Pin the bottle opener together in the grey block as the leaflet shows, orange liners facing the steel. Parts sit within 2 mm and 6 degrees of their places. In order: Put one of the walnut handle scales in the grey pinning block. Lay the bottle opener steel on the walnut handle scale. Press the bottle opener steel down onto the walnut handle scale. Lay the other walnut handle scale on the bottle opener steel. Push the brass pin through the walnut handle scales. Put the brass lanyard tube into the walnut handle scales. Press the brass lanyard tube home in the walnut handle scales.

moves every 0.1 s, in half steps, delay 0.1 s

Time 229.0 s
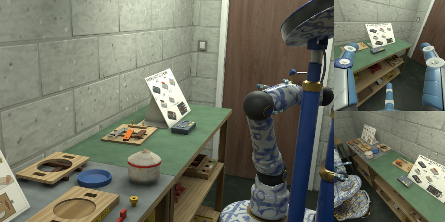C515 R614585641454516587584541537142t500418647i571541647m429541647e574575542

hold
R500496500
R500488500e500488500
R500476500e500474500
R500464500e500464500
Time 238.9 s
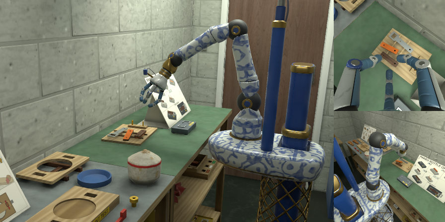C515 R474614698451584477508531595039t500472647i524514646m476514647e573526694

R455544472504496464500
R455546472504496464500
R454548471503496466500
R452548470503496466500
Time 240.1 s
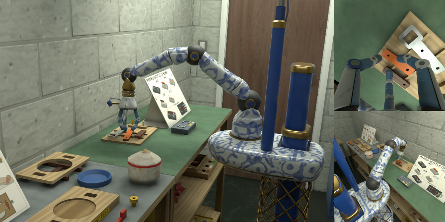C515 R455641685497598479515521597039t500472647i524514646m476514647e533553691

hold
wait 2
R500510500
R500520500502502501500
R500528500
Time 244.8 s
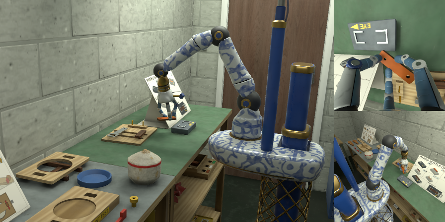C515 R509636726517596521433527431032t500472647i520511647m481510647e566529702

R560500543502440494500
R566500549502458494500
R560502543503478497500
R548506536
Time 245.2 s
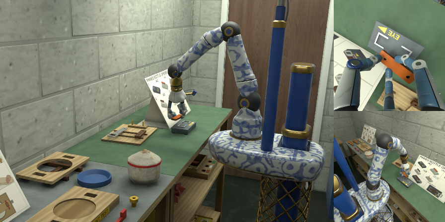C515 R522636736511595529466531411032t500472647i520511647m481510647e577525700

R530512523
R512514510
R503508503
hold
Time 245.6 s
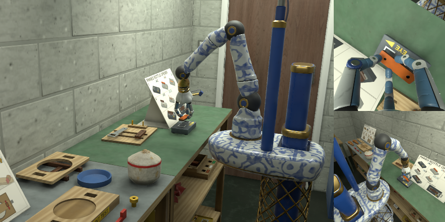C515 R528639741511595529467531411032t500472647i520511647m481510647e578525700

hold
hold
hold
R500506500499498492500
R499512502497494485500
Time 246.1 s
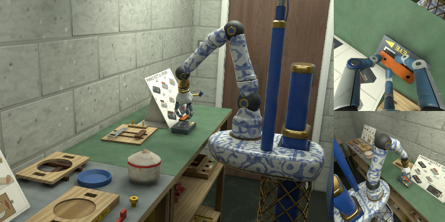C515 R528639741512595529467531411032t500472647i520511647m481510647e577525701

R496514502498492480500
R497514500500492479500
R498514499500494484500
R500512500
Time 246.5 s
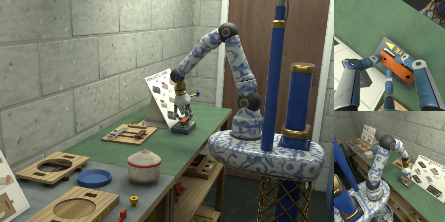C515 R528642741524593529477534409032t500472647i520511647m481510647e569529705

R502510501
R500508500
R498504496
R498502493
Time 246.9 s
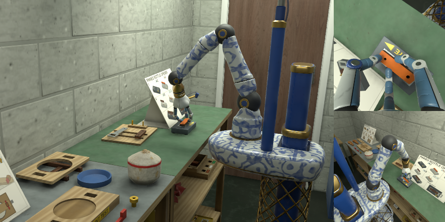C515 R528644741525592529478535409032t500472647i520511647m481510647e568529706

R498504496493500502500
R500504500489500504500
R497502503495500506500
R496502505501500508500
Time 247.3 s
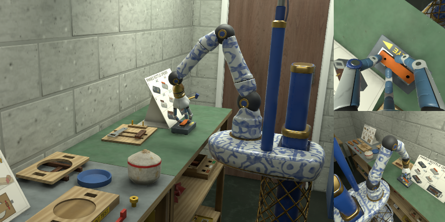C515 R528645740523594525478530407032t500472647i520511647m481509647e569529707

R502502501504500514500
R506502500506500518500
R504502498
R501500498502500504500
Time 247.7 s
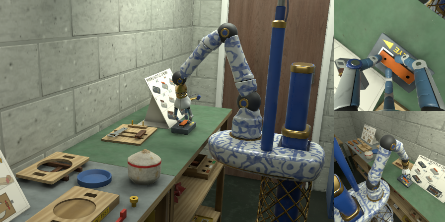C515 R528646740513595528475531408032t500472647i520511647m481509647e572527704

hold
hold
hold
hold
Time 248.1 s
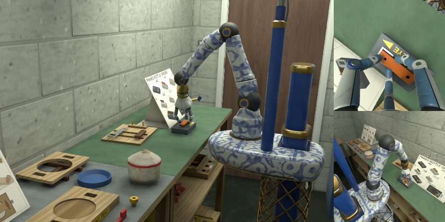C515 R528646740512595528474531408032t500472647i520511647m481509647e573527704

hold
R502500501i499499500m501501500
hold
Ri500501500m500500499
R500498500t500498500i500501500m500500499
R499496502t500497500i501501500m499501500
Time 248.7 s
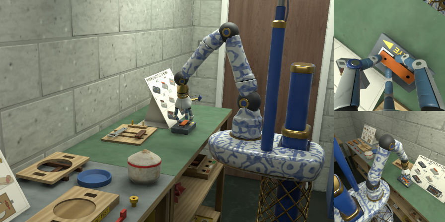C515 R528646741513595528474531408034t500472647i521512648m479510647e573527704

R500494500t500497500i502501499m498501500
R500494500t500497500i503502499m497502500
R500496500t500499500i505503499m495504500
R500498500t500502500i503502500m497503500
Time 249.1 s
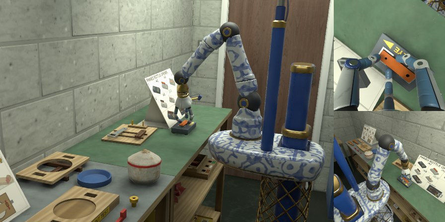C515 R528645741512595528474531408040t500468647i523513647m477511647e574527704

hold
Rm500501500
hold
hold
R500488500t500502499i497498499m503499499
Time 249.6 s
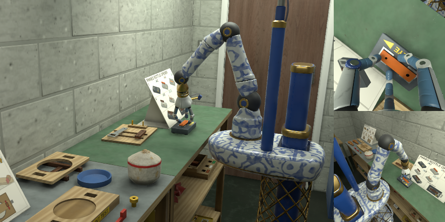C515 R528644741512595528474531408043t500471647i526515647m475514647e574527704

R500476497t500506498i492495497m508496497
R490466478t500502500i497498499m503499499
R478464458498504499500t500499501i502501501m498501501
R467476437493518499500
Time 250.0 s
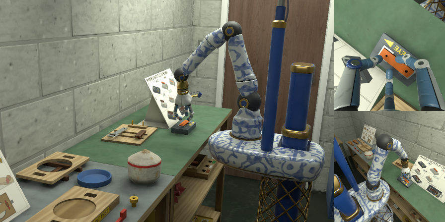C515 R526639737512595528474531408033t500474646i521512645m479512645e576525700

R460490427484534500500
R462498431477556502500i501501500
R465502436473574504500
R467502440471580507500
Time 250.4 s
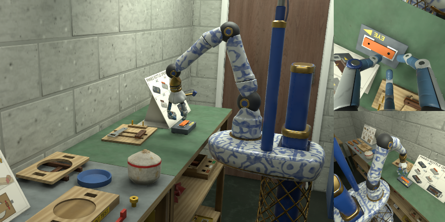C515 R518636721518598511445520419039t500472647i524514647m476514647e570527702

R468500441475580508500
R469500444482580508500
R463500445487582510500
R458500448490582505500
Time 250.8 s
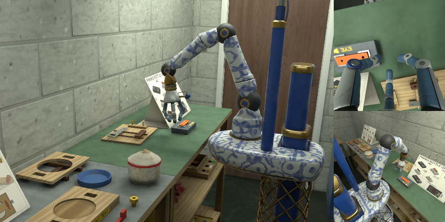C515 R510636708511598486407505464040t500472647i524514647m476514647e569528702

R454502453493580502500
R447502457497580497500
R443500462498578493500
R437500470496578489500
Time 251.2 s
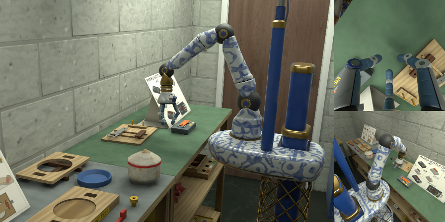C515 R499636697501598479403506524040t500472647i524514647m476514647e564530700

R434500478495576485500
R431502488490574481500
R430502496487574478500
R431500504483574477500
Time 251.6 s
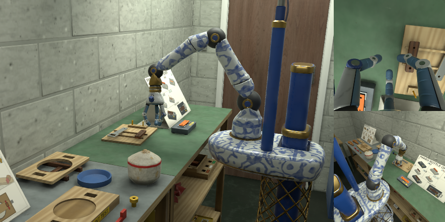C515 R484637693501596473434521572040t500472647i524514647m476514647e552537700

R431500510478574479500
R432502515473574482500
R432502518469576484500
R431502520467576490500
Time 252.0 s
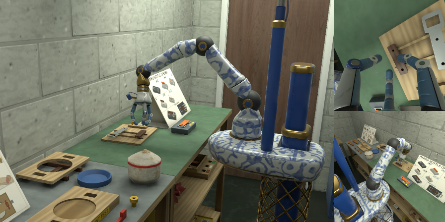C515 R469637694497590456488543589040t500472647i524514647m476514647e541547705

R429502521467570496500
R422502523476552498500
R417506524486530501500
R426514519493514502500
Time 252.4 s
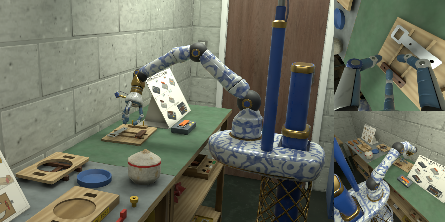C515 R451637699479580444528560575040t500472647i524514647m476514647e535557711

R446520514
R471522509
R492520503
hold
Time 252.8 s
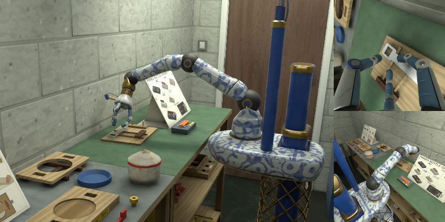C515 R441641701477579443530561573040t500472647i524514647m476514647e529566712

R502502501
hold
R500500500
hold
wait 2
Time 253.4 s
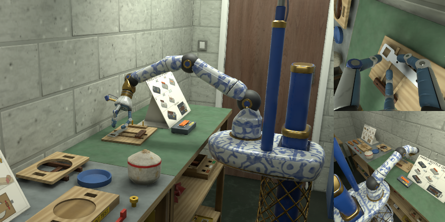C515 R442642701477579443530562573040t500472647i524514647m476514647e529566713

R500510500
R502520501
R500528503
R500530500
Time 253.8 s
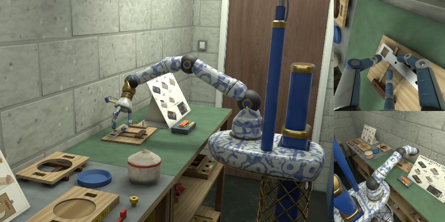C515 R442646701476579443530562573040t500472647i524514647m476514647e529567713

R500524500
R500516500
hold
hold
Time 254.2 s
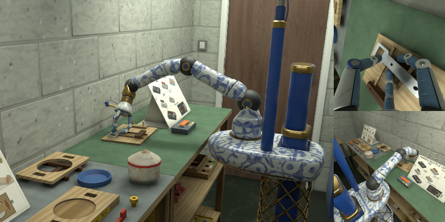C515 R442650701476579443530562573040t500472647i524514646m476514647e528569713

hold
Ri489494500m508496500
Ri490495501
Ri491495500m507496500
R500500500i492496498m510495498
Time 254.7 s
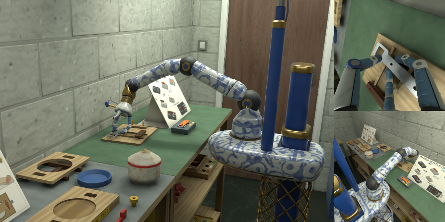C515 R442650701476579443530562573033t500472647i519510648m479511648e528569713

Ri490496496m513494496
Ri488497494m517494494
Ri487499494m519495492
Ri485501493m520497491
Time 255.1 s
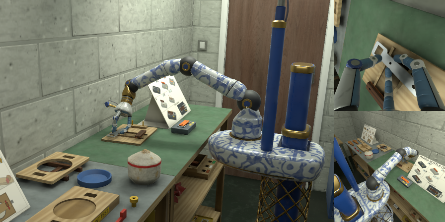C515 R441650701476579443530562573031t500472647i520508648m481508648e528569713

Ri483502493m520499491
hold
hold
hold
hold
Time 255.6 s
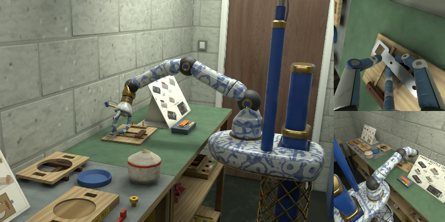C515 R441650701476579443530562573031t500472647i521511648m483508647e528569713

R500500503
hold
hold
R502490501
R502480501
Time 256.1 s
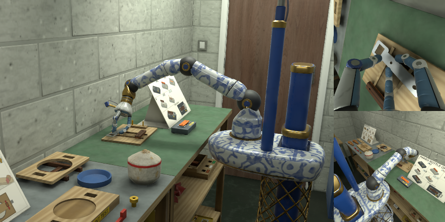C515 R441650701477579443530562573031t500472647i521511648m483509647e528569713

R502466501
R502450501
R513434506503494500500
R530426515506482500500
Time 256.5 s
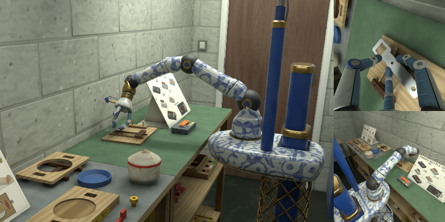C515 R442641702477579443530561573032t500472647i521514648m484508647e531564713

R547446522510458501500
R557474525516434500500
R560490528520424501500
R563496528519420503500
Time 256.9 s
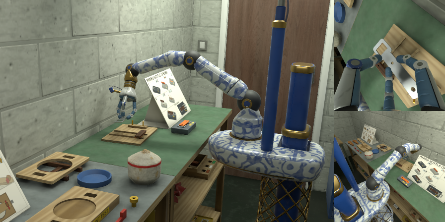C515 R453631707496585447500553585032t500472647i522515648m484508647e531563713

R563498528516420506500
R562500526515422507500
R563500525512422508500
R564498526509420508500
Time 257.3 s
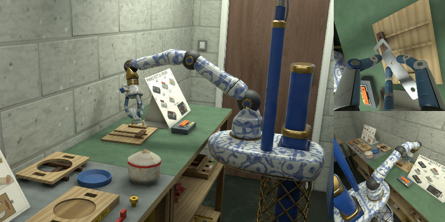C515 R468631713518591463447541575032t500472647i522515648m484508647e533559711

R563498528506420508500
R563498528505420507500
R562498529502420504500
R560498528502420501500
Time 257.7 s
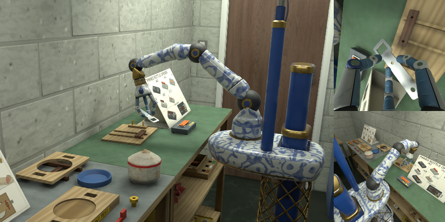C515 R482631720529594482411533532032t500472647i521515648m484508647e541549709

R562500529503420497500
R563500528502420494500
R563500530504420493500
R563498530505420491500
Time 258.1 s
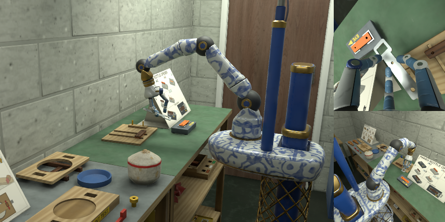C515 R496632727535594503409534476032t500472647i521515648m484508647e549541707

R562498529509420489500
R562500529513420490500
R565500532515420492500
R569500533515424492500
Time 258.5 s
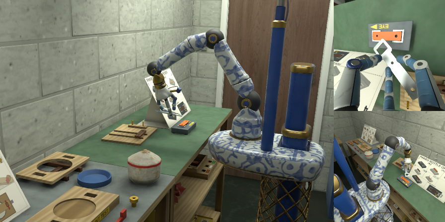C515 R510632735530590531440543433032t500472647i521515648m484508647e562531702

R577502536514442493500
R575510538508466497500
R558526531504484498500
R534538519
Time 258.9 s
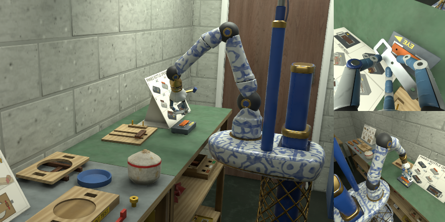C515 R526633743518586548469551420032t500472647i521515648m484508647e574526698

R516534509
R506522502
R501510498
hold
